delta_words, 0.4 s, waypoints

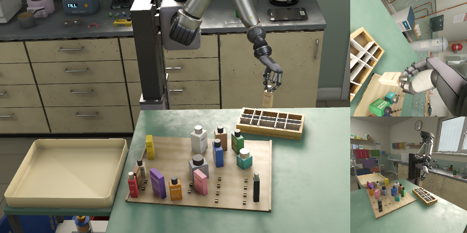R 269 893 1436, -28 90 -34, 78 0 -63, 11, tips 13 27 105, 20 51 106, 6 50 105, -8 34 52. Base. Camera 1102, -5 57 82, 100 8 0

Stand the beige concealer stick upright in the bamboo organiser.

R right 59 down 70 away 19 ccw 20 close 11t500504499i500498500m500497499r500500501 B500500500
